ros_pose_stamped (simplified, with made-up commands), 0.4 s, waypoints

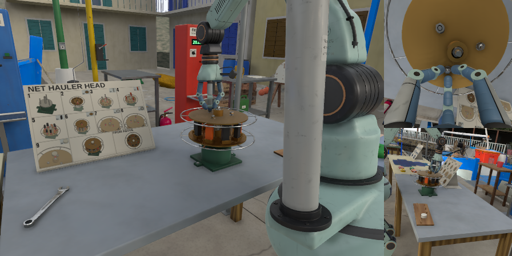R 420 -15 199, -7 0 -100, 15 99 -1, 16, tips 0 -16 147, 14 8 146, -14 8 147. Base. Camera -271 539 403, 78 -54 -31, -56 -83 2
pose: {position: {x: 0.4203, y: -0.0155, z: 0.1993}, orientation: {x: -0.074, y: -0.997, z: 0.003, w: 0.036}}
gripper: {position: 0.0161}
thumb: {thumb_x: 0.0000, thumb_y: -0.0162, thumb_z: 0.1467}
index: {index_x: 0.0139, index_y: 0.0079, index_z: 0.1465}
middle: {middle_x: -0.0138, middle_y: 0.0082, middle_z: 0.1467}
base: {forward: 0.0000, left: 0.0000, turn_left: 0.000}

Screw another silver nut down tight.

pose: {position: {x: 0.4205, y: -0.0154, z: 0.1962}, orientation: {x: 0.274, y: -0.961, z: -0.010, w: 0.037}}
gripper: {position: 0.0074}
thumb: {thumb_x: 0.0000, thumb_y: -0.0112, thumb_z: 0.1467}
index: {index_x: 0.0099, index_y: 0.0059, index_z: 0.1465}
middle: {middle_x: -0.0099, middle_y: 0.0052, middle_z: 0.1467}
